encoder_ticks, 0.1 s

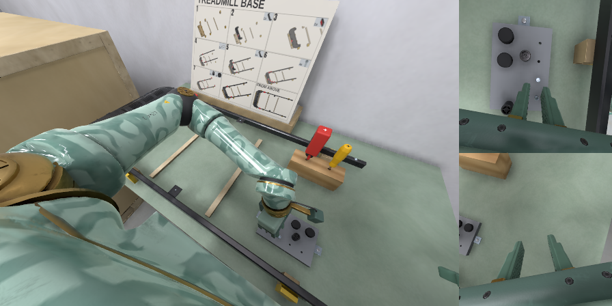R joints -11 66 19 132 -136 88 -24, 405 -355 153, 43 24 -87, 50 -86 1, 40. L joints 87 20 -106 119 -131 73 -16, 323 -17 63, -5 -28 -96, -99 15 1, 20. Torso joints 301. Base. Head 32 50. Camera 146 40 552, 54 34 -77, 53 -85 0
1923,2794,2263,3550,504,3044,1771,40,3034,2275,844,3404,554,2878,1867,20,301,0,0,2048,2413,2617

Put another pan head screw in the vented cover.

1923,2794,2263,3550,505,3044,1770,40,3032,2263,843,3401,555,2874,1857,20,301,0,0,2048,2412,2617
